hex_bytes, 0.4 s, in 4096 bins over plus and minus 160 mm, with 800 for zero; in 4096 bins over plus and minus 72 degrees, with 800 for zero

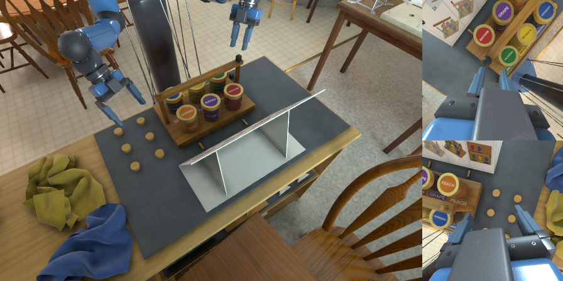R -278 541 469, 42 87 -27, -54 0 -84, 94. L 83 500 739, -20 91 -37, -87 0 49, 35. Base. Camera 723, -3 84 55, 100 4 0

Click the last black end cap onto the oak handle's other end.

8008008008008008000154CE97E9A57B08078A1A14800800800
